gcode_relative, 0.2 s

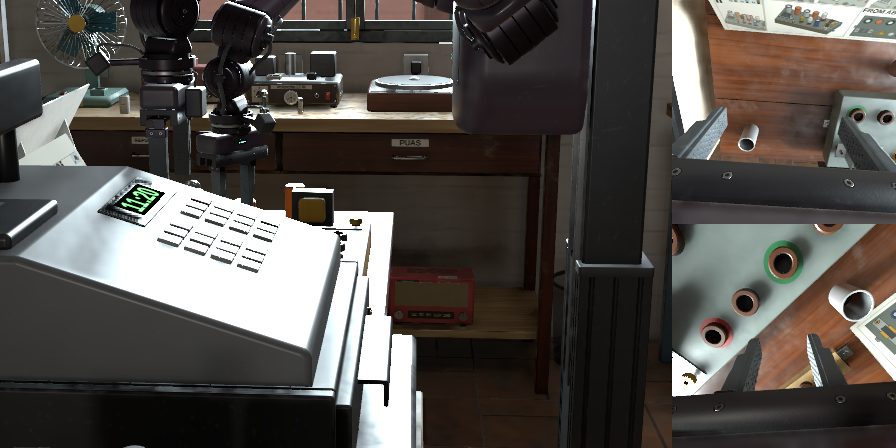R 486 1 139, -1 0 -100, 63 78 -1, 45. L 508 350 264, 0 0 -100, -2 -100 0, 110. Base. Camera 205 1701 561, 7 -96 -26, -100 -7 0

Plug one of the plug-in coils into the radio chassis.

T1 G91 G1 X21.4 Y-11.0 Z-3.7 A0.0 B0.1 C-8.1 S44.6
